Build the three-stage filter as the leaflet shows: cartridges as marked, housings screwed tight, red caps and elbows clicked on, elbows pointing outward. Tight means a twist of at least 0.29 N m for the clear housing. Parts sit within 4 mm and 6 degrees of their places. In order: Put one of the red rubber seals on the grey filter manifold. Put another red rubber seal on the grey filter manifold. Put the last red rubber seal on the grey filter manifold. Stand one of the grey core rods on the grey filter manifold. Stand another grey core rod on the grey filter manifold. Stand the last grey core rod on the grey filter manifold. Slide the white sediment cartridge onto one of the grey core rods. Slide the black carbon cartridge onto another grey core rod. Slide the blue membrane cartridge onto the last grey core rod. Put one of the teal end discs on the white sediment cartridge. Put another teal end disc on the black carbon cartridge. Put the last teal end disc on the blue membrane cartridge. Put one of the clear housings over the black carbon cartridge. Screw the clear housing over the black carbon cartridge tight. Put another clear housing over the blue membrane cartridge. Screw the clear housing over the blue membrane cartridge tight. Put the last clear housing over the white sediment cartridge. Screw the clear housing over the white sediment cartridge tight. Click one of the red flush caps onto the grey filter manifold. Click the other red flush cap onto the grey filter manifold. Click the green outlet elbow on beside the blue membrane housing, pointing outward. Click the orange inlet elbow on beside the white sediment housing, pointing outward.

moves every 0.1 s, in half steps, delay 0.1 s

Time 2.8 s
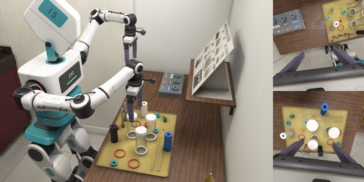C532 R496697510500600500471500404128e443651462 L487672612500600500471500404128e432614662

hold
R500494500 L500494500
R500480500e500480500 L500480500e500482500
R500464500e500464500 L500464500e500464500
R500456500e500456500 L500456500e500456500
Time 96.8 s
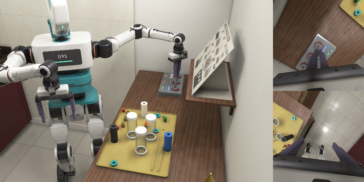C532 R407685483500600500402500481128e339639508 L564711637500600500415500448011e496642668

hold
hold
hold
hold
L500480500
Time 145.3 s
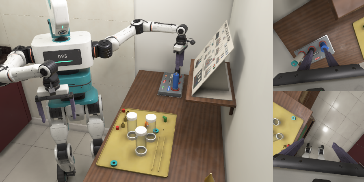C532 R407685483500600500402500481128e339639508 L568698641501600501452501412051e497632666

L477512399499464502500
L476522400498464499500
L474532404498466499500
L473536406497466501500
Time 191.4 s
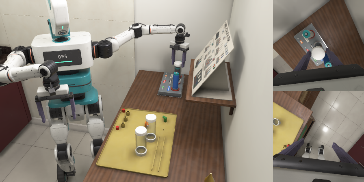C532 R407685483500600500402500481128e339639508 L569702661501600500585499447069e494641670

L500500500497398501500
L500500500497398501500
L501500498500398500500
L500500500500398500500
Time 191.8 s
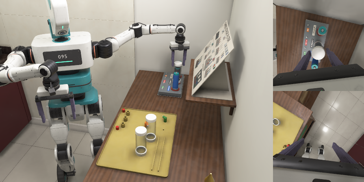C532 R407685483500600500402500481128e339639508 L569702661501600500597499523069e494640669

L500500500498404499483
L500500500498436499500
L498500499500478500500
L500500500502536501500
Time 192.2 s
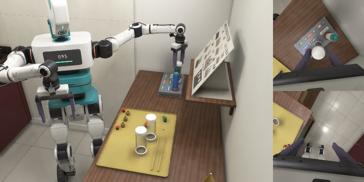C532 R407685483500600500402500481128e339639508 L569702660501600500569499572057e494640670

L500500500502582501500
L500500500501600498500
L500500500501604498493
L502500501503604499500
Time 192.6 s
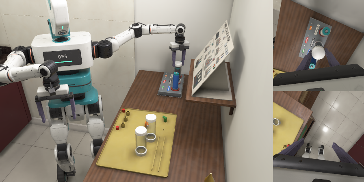C532 R407685483500600500402500481128e339639508 L569702660501600500599499510057e494640670

L502500501503604499504
L502500501501604498500
L502500501500604500500
L504500502500604500500
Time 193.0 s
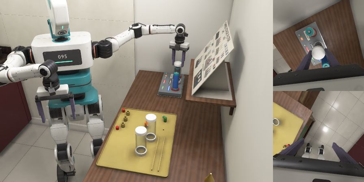C532 R407685483500600500402500481128e339639508 L569702660501600500583499444057e494641670

L504500502501604498500
L504500500503604499500
L504500500503604499500
L504500500503606499500
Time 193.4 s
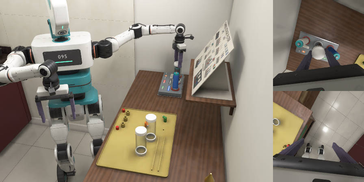C532 R406685483500600500402500481128e339639508 L568702661500600499508499400057e494642670

L504502500503606499500
L505502498504604497500
L505502498502604496500
L505502498502604496500
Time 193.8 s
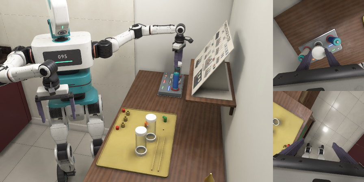C532 R407685483500600500402500481128e339639508 L569702661500600499441499419057e494642670

L504502497504604497500
L504502495504604497500
L504502495502606496500
L503502495500606496500
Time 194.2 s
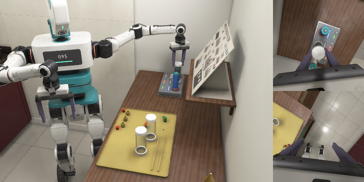C532 R407685483500600500402500481128e339639508 L569702661500600500401500485057e495642669

L503502495499604497500
L503502495499604497500
L502502496499606497500
L500502496499606497500
